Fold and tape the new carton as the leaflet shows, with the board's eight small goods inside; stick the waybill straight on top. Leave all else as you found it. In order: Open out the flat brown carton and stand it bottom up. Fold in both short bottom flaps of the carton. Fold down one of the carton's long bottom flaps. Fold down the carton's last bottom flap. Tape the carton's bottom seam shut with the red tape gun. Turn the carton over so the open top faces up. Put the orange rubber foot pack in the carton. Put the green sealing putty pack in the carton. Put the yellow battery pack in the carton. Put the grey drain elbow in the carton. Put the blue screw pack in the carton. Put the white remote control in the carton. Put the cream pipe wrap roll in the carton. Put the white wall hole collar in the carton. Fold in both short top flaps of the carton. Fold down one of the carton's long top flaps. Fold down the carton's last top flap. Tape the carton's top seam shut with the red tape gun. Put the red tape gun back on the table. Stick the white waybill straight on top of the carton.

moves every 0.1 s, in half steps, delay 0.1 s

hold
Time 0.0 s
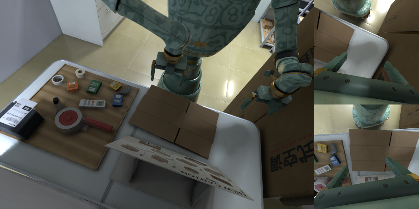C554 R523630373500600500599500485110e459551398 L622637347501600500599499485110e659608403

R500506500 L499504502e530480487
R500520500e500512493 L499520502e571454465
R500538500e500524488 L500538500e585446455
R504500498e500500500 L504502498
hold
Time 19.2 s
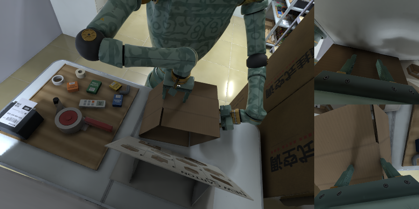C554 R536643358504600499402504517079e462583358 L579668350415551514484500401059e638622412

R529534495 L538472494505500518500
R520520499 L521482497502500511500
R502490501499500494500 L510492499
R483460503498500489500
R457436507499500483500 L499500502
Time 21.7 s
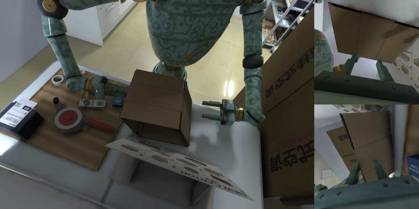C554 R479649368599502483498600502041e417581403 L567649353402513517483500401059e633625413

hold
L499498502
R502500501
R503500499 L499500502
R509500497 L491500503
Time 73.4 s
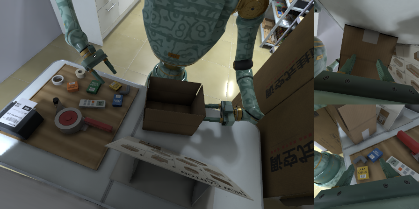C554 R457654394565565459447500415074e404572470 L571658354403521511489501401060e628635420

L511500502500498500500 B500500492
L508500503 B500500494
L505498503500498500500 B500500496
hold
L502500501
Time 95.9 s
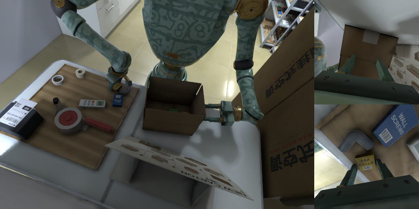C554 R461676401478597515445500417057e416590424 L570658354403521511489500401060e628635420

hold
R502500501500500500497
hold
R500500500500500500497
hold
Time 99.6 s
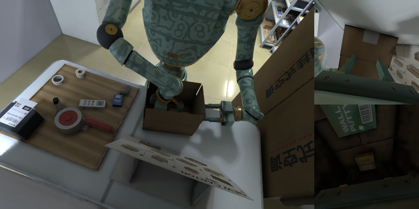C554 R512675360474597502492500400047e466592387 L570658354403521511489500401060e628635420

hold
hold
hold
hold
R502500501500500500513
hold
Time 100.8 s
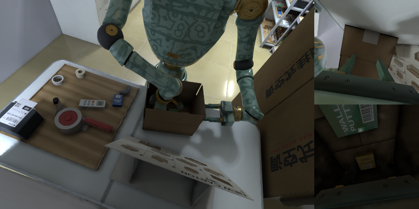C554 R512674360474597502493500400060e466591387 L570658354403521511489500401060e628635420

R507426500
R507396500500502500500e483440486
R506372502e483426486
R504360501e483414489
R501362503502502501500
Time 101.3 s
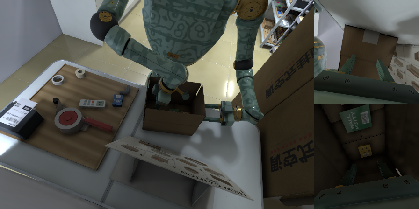C554 R514649360474597502492499400060e461574383 L570658354403521511489500401060e628635420

R483388503502514501500
R461418505502528501500
R434456509503542502500
R421486515503552502497
R422514528503560502500
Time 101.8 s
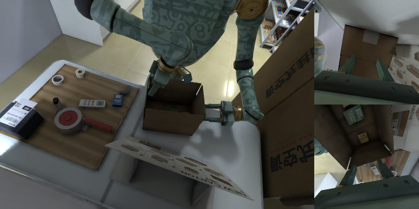C554 R504627362475596509470501405060e450563386 L570658354403521511489500401060e628635420

R432532541503562502497
R445550557505562503500e439558539
R458562568504560505497e445572543
R466570573504560505500
R468570574502562504497
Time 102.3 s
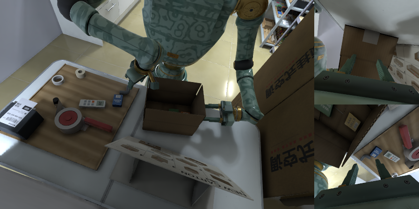C554 R488641376483595526420502440051e434578397 L570658354403521511489500401060e628635420

R467570576503562502500
R468570574503560502497
R473562566503554502500
R479550553501544503497
R485536538501530503500
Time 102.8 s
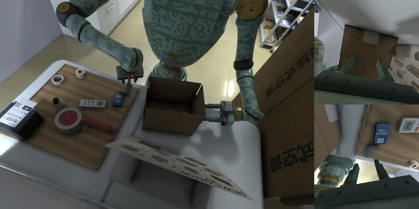C554 R481657393495594533401501483042e423593415 L570658354403521511489500401060e628635420

R490522522502518501500
R495510511500508500500
hold
R502498501500500500500
hold
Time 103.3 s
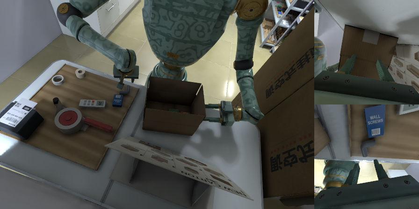C554 R479661397498594534400500495042e421595419 L570658354403521511489500401060e628635420

R500502500
R502512501500502500500
R503526502
R505538503500502500500
R502548504500502500497
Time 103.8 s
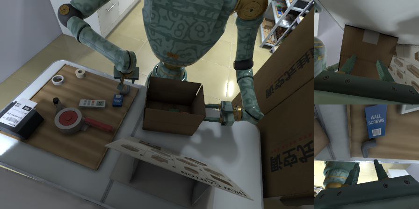C554 R479664397499594534400500496042e422598420 L570658354403521511489500401060e628635420

R501546503500502500500
R500538500500502500497
R500528500
R502518501498500499497
R500510500
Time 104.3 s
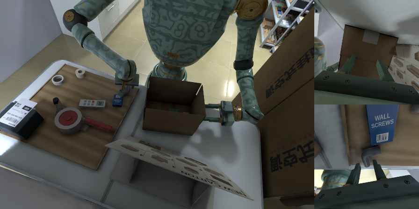C554 R479675398499594535400500498033e424602421 L570658354403521511489500401060e628635420

R500504500499500502497
R500502500
R500500500500500500497
hold
R500498500500500500497
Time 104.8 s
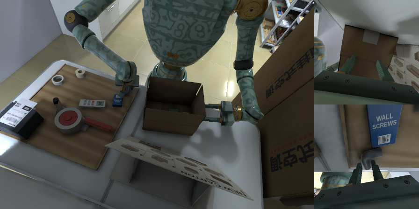C554 R479676398499594534400500498027e424603421 L570658354403521511489500401060e628635420

hold
R500500500500500500497
R499500502
R499500502500500500497
hold
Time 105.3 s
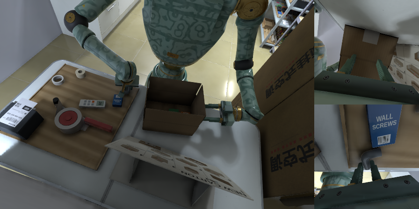C554 R479676398499594535400500498021e424603421 L570658354403521511489500401060e628635420

hold
hold
R502486501
R502470501
R501448498500498500500
R501430496500494500500
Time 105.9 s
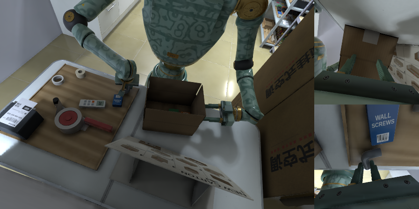C554 R479672398499594534400500498020e423600420 L570658354403521511489500401060e628635420

R504420483500484500500
R509422472500470500500
R513428458500454500500
R515432448502442501500
R516436439502438501500e542440429
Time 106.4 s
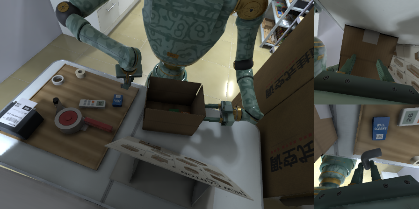C554 R481652390490594532404500471020e426586407 L570658354403521511489500401060e628635420

R517436434500436500500
R517436434500434500500
R517436437500436500500
R521440439500438500500
R527444441500440500500
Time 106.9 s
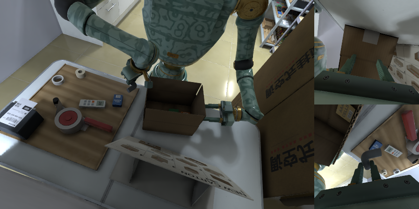C554 R486636374474594522436500423020e438568393 L570658354403521511489500401060e628635420

R541448445500440500500
R560456453500442500500
R589480467500448500500
R603508482500458500500e594508463
R584548493500472500500
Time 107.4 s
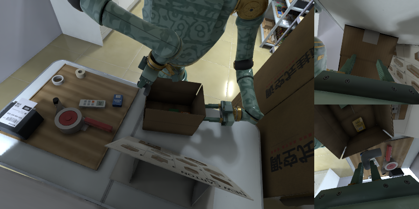C554 R503626362466594506482500402020e457559384 L570658354403521511489500401060e628635420

R550584497500486500500
R520612499498494499500
R504624501
R496622502
R491610503e506580513
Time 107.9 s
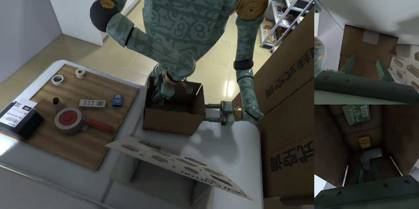C554 R512651361465594503493500400020e466577383 L570658354403521511489500401060e628635420

R486594503
R483576503
R489552502
R496530502
R501514503
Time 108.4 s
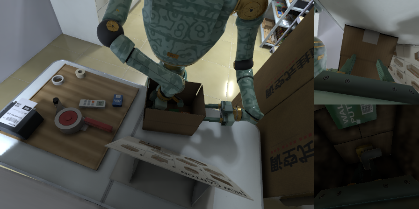C554 R509671362466594503492500400020e467589386 L570658354403521511489500401060e628635420

R500504500500500500500
hold
hold
R501498503
hold
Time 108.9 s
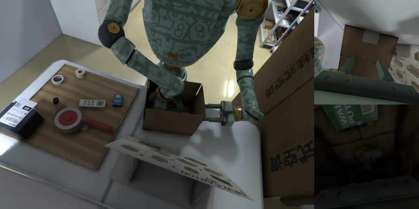C554 R510672362466594503492500400020e467589386 L570658354403521511489500401060e628635420

R499498502500500500513
hold
R500500500
hold
R502494501
R502484501
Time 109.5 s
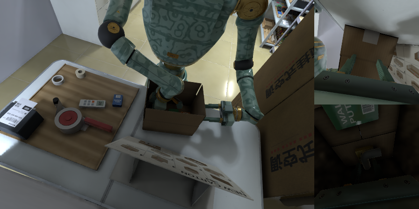C554 R510672362466594503492500400033e467589386 L570658354403521511489500401060e628635420

R504464501
R507444500
R507416500
R507386500
R506368502e485418490
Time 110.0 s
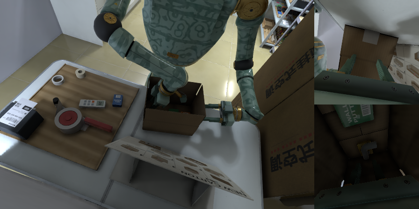C554 R511654361466594502492500400033e465577383 L570658354403521511489500401060e628635420

R503364502e484416495
R484382502502500497500
R456412502501498491500
R423456507500498486506
R401504516499496483500
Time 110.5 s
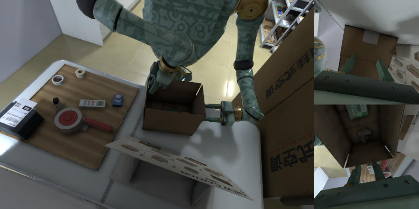C554 R503628362472596502494500400039e451560386 L571658354403521511489500401060e628635420

R397546525500496481515
R409576533502496479500e390562576
R419592540500496478516
R422598542499494480500
R428594541499494483511
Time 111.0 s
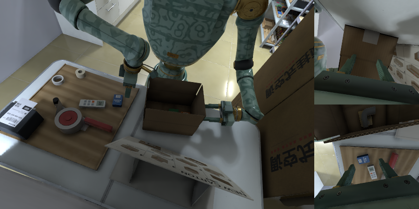C554 R479647370490600500498500400070e424574406 L570658354403521511489500401060e628635420

R438582536498496484500
R454560527499498487503
R471538519500498493500
R485520509501500496500
R493508503
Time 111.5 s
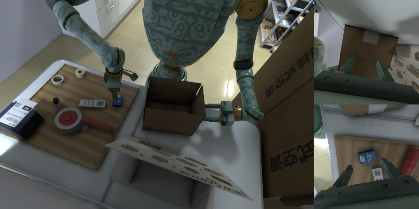C554 R468662376500600500501500400084e415582420 L570658354403521511489500401060e628635420

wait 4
R502498501
hold
hold
hold
R502512501
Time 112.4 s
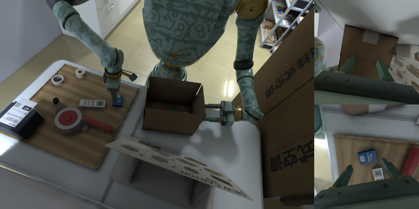C554 R468662376500600500500500400084e415582420 L570658354403521511489500401060e628635420

R503526499500502500500
R504540498
R501548498500502500497
R500546500499500502496
R500538500
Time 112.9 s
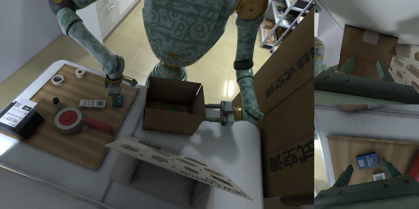C554 R468672376500600501499501400080e418587419 L570658354403521511489500401060e628635420

R500528500498500499497
R500518500
R500510500500500500497
hold
R500500500500500500497
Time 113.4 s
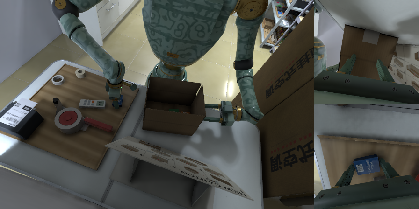C554 R468677376500600500499500400074e419590419 L570658354403521511489500401060e628635420

hold
R499500502500500500497
hold
R502500501500500500497
hold
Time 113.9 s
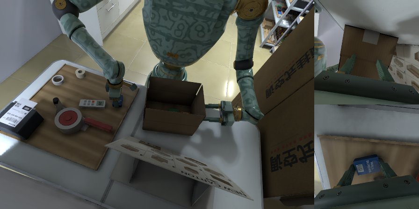C554 R468677376500600500499500400065e419590419 L570658354403521511489500401060e628635420

R500498500500500500497
hold
hold
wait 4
R502488501
R502472501
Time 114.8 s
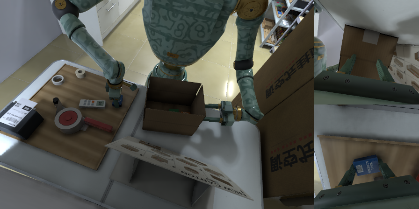C554 R468677376500600500499500400064e419590419 L570658354403521511489500401060e628635420

R502448501
R504426498
R517406489500502500500
R532394480500504500500
R551386469500504500500
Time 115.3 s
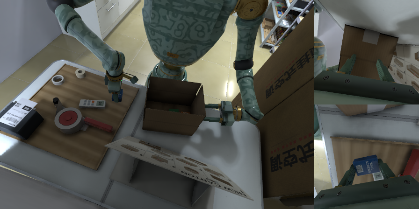C554 R471659374500600500498500400064e417580417 L570658354403521511489500401060e628635420

R565382459500504500500
R575384456500504500500
R582394459500506500500
R597416466
R612442471500504500500
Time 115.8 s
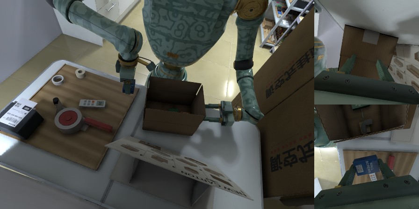C554 R489630364500600500494500400064e429567400 L570658354403521511489500401060e628635420

R630470478
R637494485
R625518489
R601540492
R561574495e559558484
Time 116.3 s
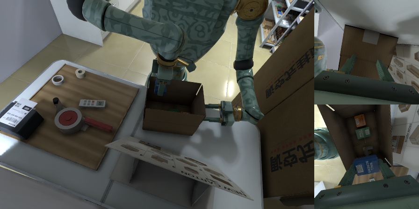C554 R522627360500600500493500400064e456568384 L571658354403521511489500401060e628635420

R527604496
R506624499
R500628500
R497622501
R494612501
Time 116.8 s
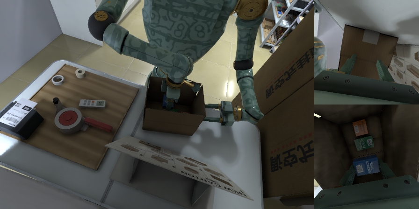C554 R529655359500600501492501400064e463587386 L570658354403521511489500401060e628635420

R492594502
R492578502
R493554503
R496532502
R497514501
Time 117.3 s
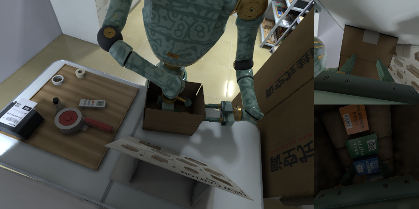C554 R527675359500600500492500400064e465597389 L570658354403521511489500401060e628635420

hold
hold
hold
R500498500500500500513
hold
hold
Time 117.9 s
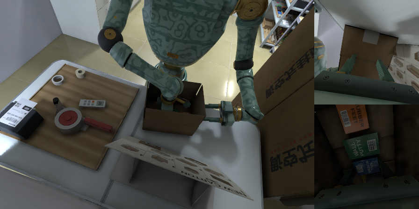C554 R527677359500600500493500400076e465597389 L570658354403521511489500401060e628635420

hold
R500494500e499504502
R502482501
R502460501
R502434501
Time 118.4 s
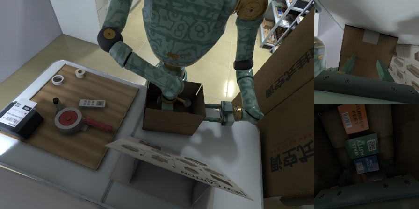C554 R528672359500600500493500400077e464596389 L570658354403521511489500401060e628635420

R502404501
R502374501
R502358501
R502354501e488416485
R483372503e474426495
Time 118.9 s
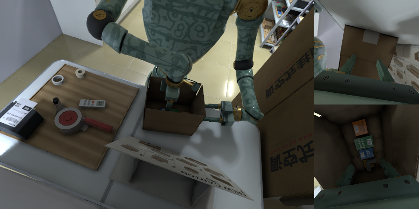C554 R528641359501600499493499400077e459576384 L570658354403521511489500401060e628635420

R450402507e448442509
R411440508501498498500
R378474511502496497500
R361502514502496497500
R359522515501496498500
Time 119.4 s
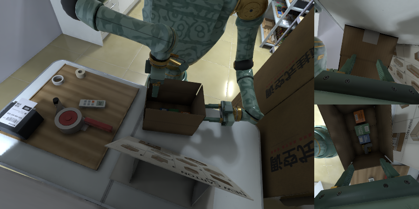C554 R504627361502600500495500400077e437567393 L570658354403521511489500401060e628635420

R365540516501496498497
R369558517501496496500
R374570517501496496497
R375576516499496497500
R377576515499494497497
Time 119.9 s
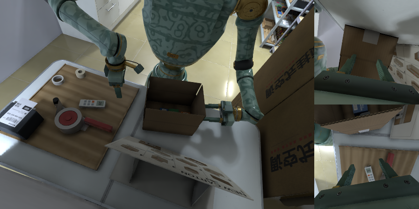C554 R469642365506600500499500400071e416573415 L570658354403521511489500401060e628635420

R377576515499494497500
R384572512499496497497
R399562512
R421548510500498500497
R448530506500498500500
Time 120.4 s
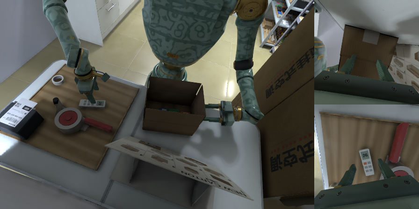C554 R441660368508600500503500400062e409578429 L570658354403521511489500401060e628635420

R472516503
hold
hold
hold
R502512501
